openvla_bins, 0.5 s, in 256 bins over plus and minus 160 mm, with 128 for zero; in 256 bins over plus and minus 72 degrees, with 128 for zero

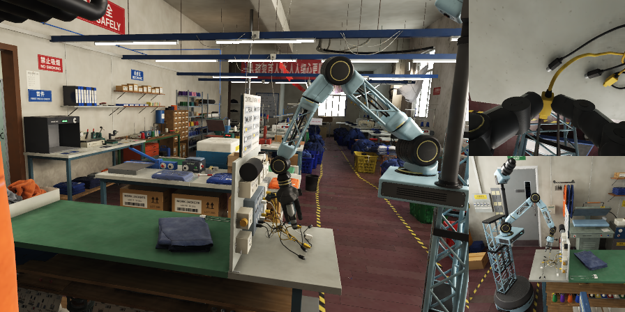R 272 306 1521, 23 97 6, 16 -10 98, 8, tips 0 -16 175, 30 95 176, 0 15 177, -30 94 176. Base. Camera 702, 3 -99 -15

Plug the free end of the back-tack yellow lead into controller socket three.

127 110 148 131 53 117 0 128 128 128 128 128 128 128 128 128 128 128 128 128 128 128
